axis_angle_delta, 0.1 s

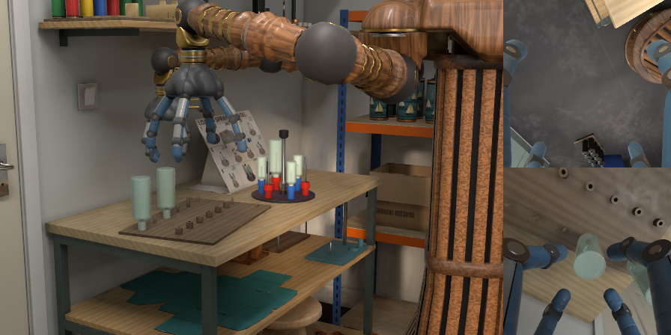R 763 2 1026, -1 -1 -100, 44 90 -1, 78, tips 0 -49 179, 49 0 179, 0 49 179, -49 0 179. L 503 448 1135, 0 0 -100, 0 -100 0, 195, tips 0 110 179, 110 0 179, 0 -110 179, -110 0 179. Base. Camera -25 1847 1357, 27 -95 -18, -96 -27 0

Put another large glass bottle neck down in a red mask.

right position: 0.4 0.6 -0.1; rotation: 0.10 -0.58 -0.81 0.7; gripper: 7.8; thumb: 0.0 0.0 0.0; index: 0.0 0.0 0.0; middle: 0.0 0.0 0.0; ring: 0.0 0.0 0.0
left position: 0.0 -0.1 0.0; rotation: -0.35 -0.94 -0.02 0.1
base: 0.0 0.0 0.0
